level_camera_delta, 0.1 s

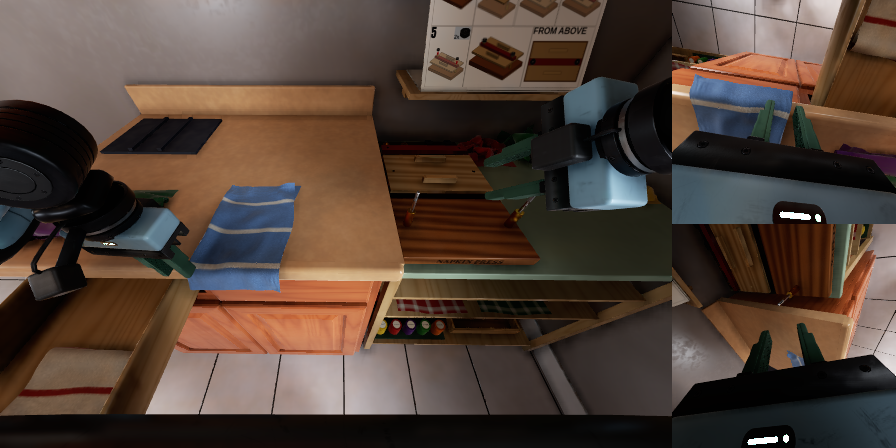R 223 190 252, -20 77 60, -1 61 -79, 37. L -255 314 183, 5 100 5, -99 4 10, 27. Base. Head 0 49. Camera 1257, 0 75 66, 100 0 0

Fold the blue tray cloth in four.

R500500500 L497481501504513500504 E501500
